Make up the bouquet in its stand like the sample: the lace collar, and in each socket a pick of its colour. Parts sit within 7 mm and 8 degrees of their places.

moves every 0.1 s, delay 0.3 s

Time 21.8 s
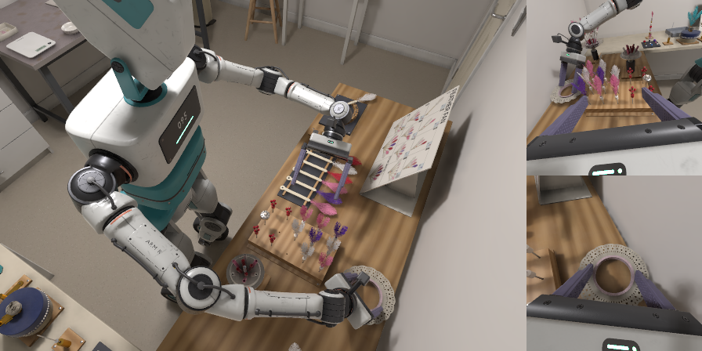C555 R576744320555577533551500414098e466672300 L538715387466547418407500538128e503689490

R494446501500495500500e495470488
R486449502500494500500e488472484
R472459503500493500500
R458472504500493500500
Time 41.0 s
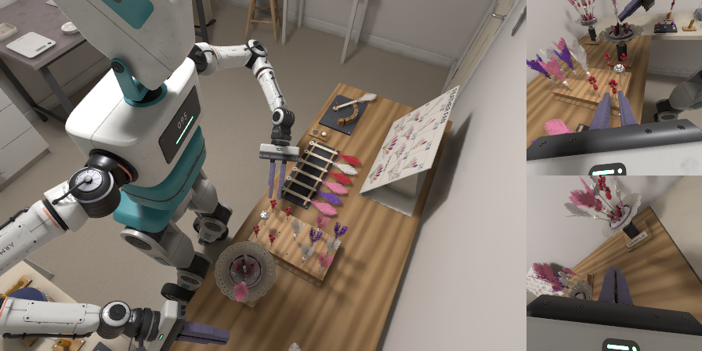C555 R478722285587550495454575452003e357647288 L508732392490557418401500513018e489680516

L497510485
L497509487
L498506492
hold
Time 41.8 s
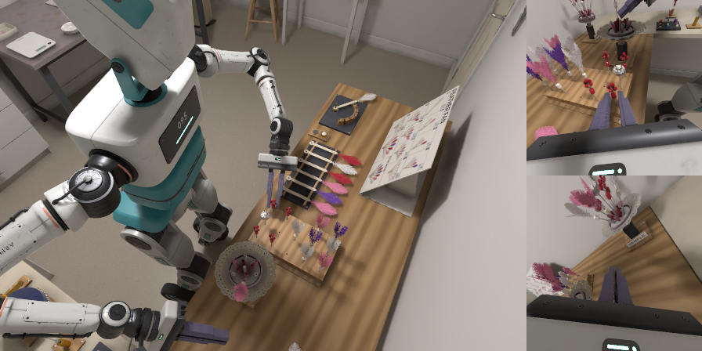C555 R478722285587550495454575452003e357647288 L507737386490558419401500513018e491685511

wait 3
L500498500500500500497
L500490500
L501480500
L501468499501499500500
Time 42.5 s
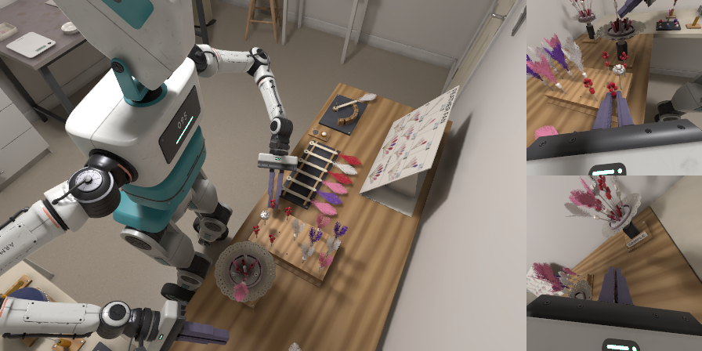C555 R478722285587550495454575452003e357647288 L507737386490558419401500513011e491685511

L499460498502498500500
L497454494504496500500
L495453487505494501500
L490458475505494502500
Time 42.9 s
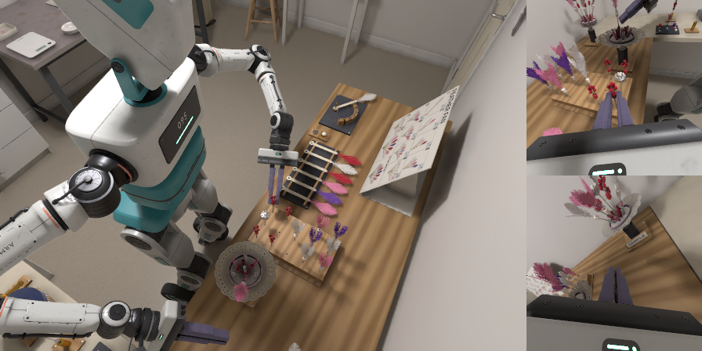C555 R478722285587550495454575452003e357647288 L507726385491558419401500511011e493680512

L487464466505494502500
L485469459505494501500
L484474456504494501500
L485481453503495501500e525491434
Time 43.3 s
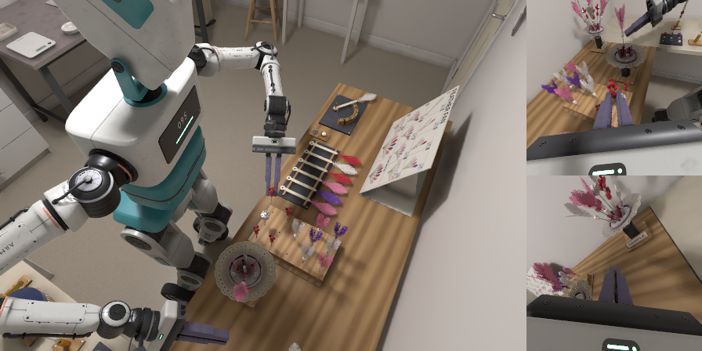C555 R477722285587550495454575452003e357647288 L504707378496564423400498503011e504676500

L485486451503495501500
L486490449503496501500
L487494448503497501500
L488498447502497500500
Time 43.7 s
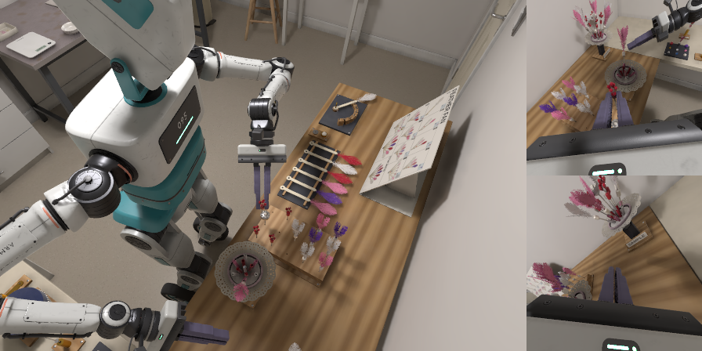C555 R478722285587550495454575452003e357647288 L497696358502569428400497495011e515673472

L489501448502497500500
L491504453502497500500
L493507460
L497509471500499500500
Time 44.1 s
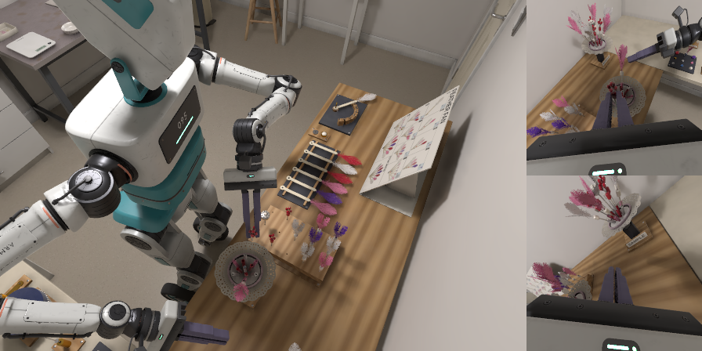C555 R478722285587550495454575452003e357647288 L492694335505572431401497489011e515669444

L500510483
L501506493
L500502498
hold
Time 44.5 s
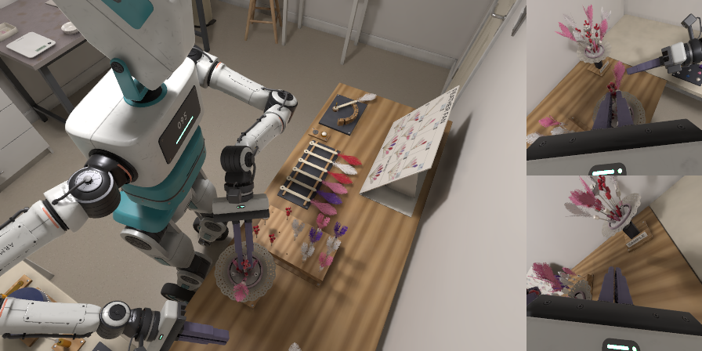C555 R478722285587550495454575452003e357647288 L489697319507574433401497487011e511669431

hold
hold
L501502501499500501500
L501503502
L500504502
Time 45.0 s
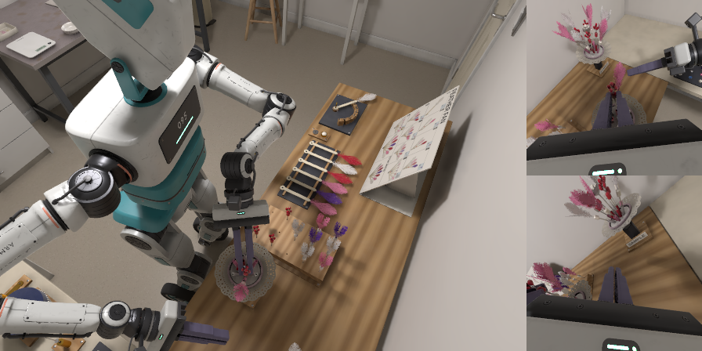C555 R478722285587550495454575452003e357647288 L489699318507574433401497487011e511670431

L499505502
L500506502
L500505501
L500505501
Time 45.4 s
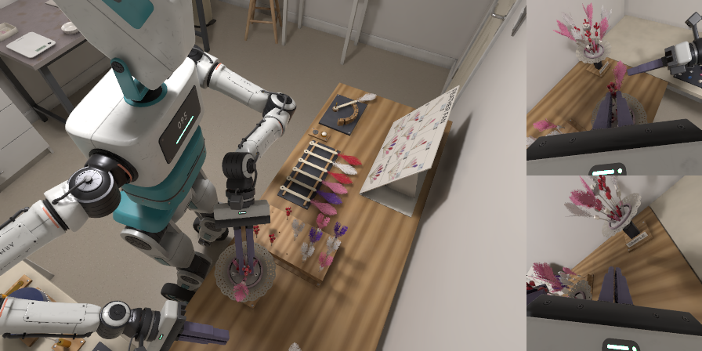C555 R478722285587550495454575452003e357647288 L489700319506573432401496487011e511671433

L499505501
L499505501
L500505501e501500502
L500506502e501500503
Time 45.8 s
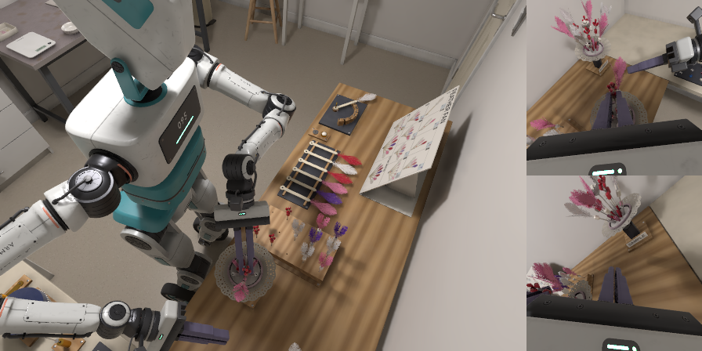C555 R478722285587550495454575452003e357647288 L489702320506573432401496487011e511673434

L500506502
L499505501
L499505501
hold
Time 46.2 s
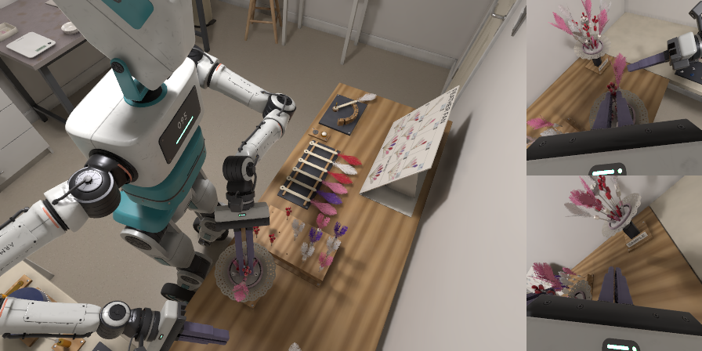C555 R478722285587550495454575452003e357647288 L489705320506573432401496487011e511673435

hold
hold
L500500500500499500507
hold
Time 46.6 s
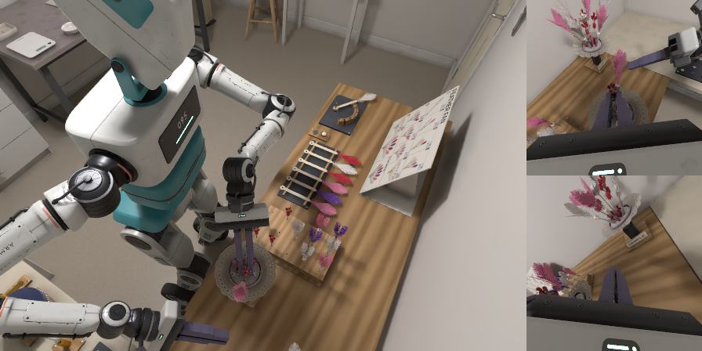C555 R478722285587550495454575452003e357647288 L489706321506573432401496487011e511674435

hold
hold
L500498502
L500493506
L500489511
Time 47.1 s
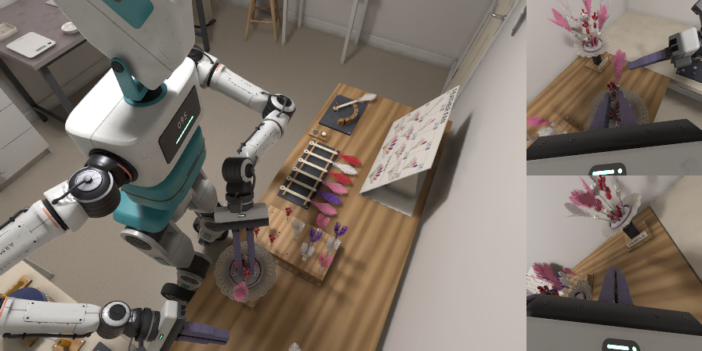C555 R478722285587550495454575452003e357647288 L489706321507573432401496486018e511674435

L501487515500498500500
L504490515500495500500
L509498514501490500500
L513504513501486500500
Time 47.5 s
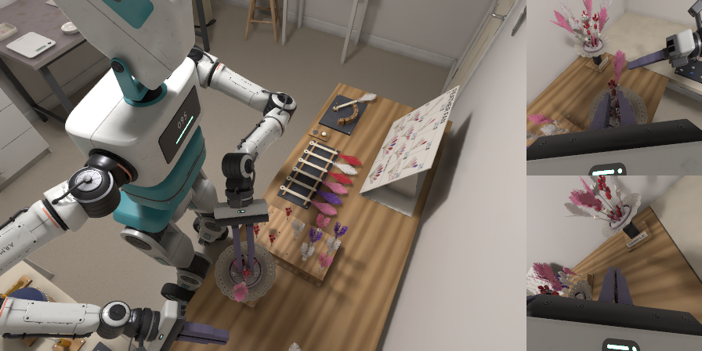C555 R478722285587550495454575452003e357647288 L489703324507573432401496485018e512673438

L516508514501483500500
L518509514501482500500
L518510513501482499500
L518512513501482499500
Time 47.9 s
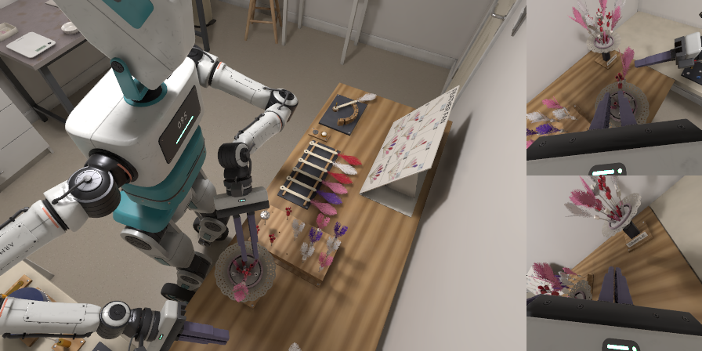C555 R478722285587550495454575452003e357647288 L493702330518573435405496469018e512674440

L518514513501482500500
L519515512501481500500e497505495
L520517511501481499500
L520519511501482499500
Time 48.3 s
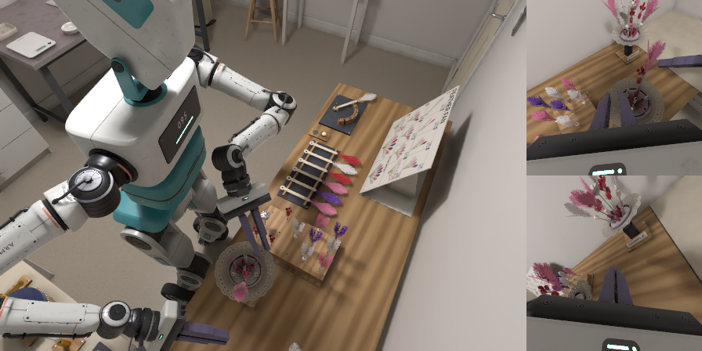C555 R477722285587550495454575452003e357647288 L501707336536574443417497444018e511677439

L520521511501482500500
L520522510501482500500
L520523509501482499500
L521524508501484499500
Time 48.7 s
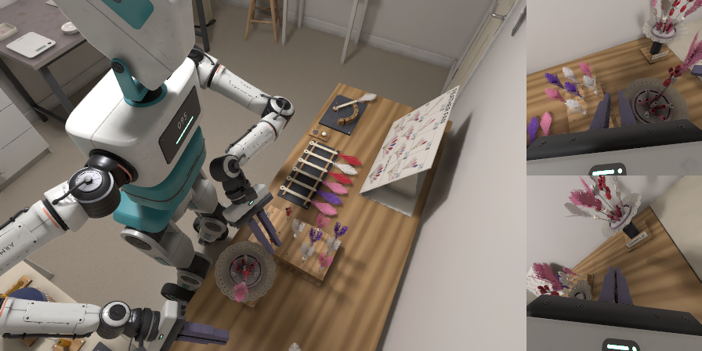C555 R477722285587550495454575452003e357647288 L510715341551574456436498423018e509680436

L522526504500488500500
L522525500500491500500e496505497
L516519498
L510511497
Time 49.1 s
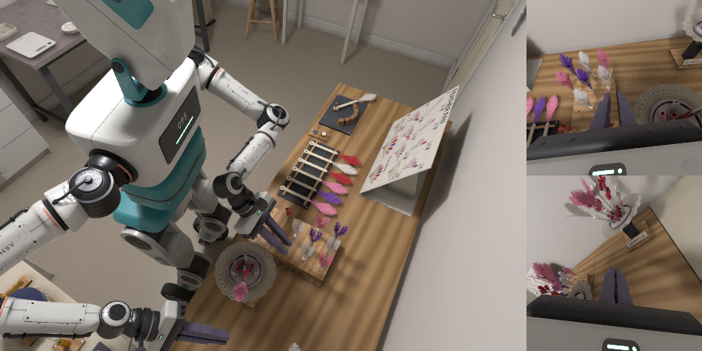C555 R477722285587550495454575452003e357647288 L519725345560575471457500410018e505685434

hold
L501501499
hold
L500500500
